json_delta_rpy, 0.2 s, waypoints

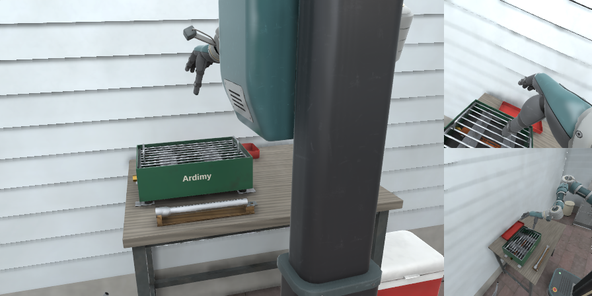R 513 93 1146, 43 31 -85, 90 -2 44, 96, tips 15 -12 123, 21 106 124, 4 106 125, -13 107 122, -28 104 102. Base. Camera -514 280 1284, 92 -24 -32, -26 -96 -3

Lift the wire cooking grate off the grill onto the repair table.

{"arm": {"position": {"x": -0.2, "y": -0.4, "z": 0.6}}, "base": {"forward": 15.6, "left": -54.2, "turn_left": 4.9}}
